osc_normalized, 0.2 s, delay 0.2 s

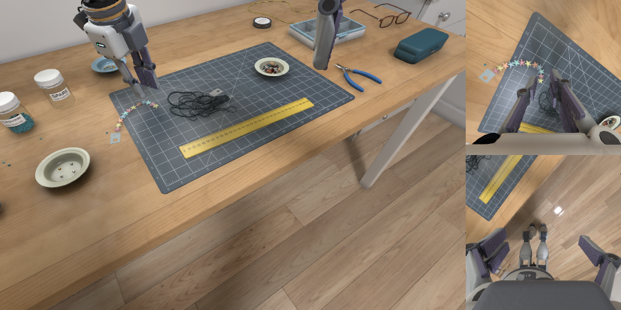R 381 -82 243, 0 0 -100, 0 -100 0, 120. L 549 295 55, 15 -3 -99, 96 -21 15, 24. Camera 149 16 363, 63 14 -77, 21 -98 0

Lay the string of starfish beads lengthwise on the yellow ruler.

[0.000, 0.000, 0.000, 0.000, 0.000, 0.000, -1.00, 0.006, 0.001, -0.080, 0.000, 0.000, 0.021, 0.60]
